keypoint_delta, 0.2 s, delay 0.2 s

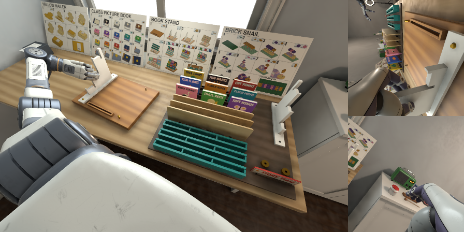R 594 373 47, 32 85 42, 50 -53 68, 96, tips 15 -12 123, 21 106 124, 4 106 125, -13 107 122, -28 104 102. L -413 458 621, 39 62 68, -86 -2 51, 7, tips 15 -35 124, 24 -57 125, 6 -57 125, -10 -42 56, -22 -42 51. Base. Head 37 52. Camera 571, 0 79 61, 100 0 0

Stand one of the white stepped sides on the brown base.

R500500500500500499500500500t500500500i500500500m500500500r500500500l500500500 L502501499506500498494500504t503480492i497511496m499508496r500500500l501501501 B500500500
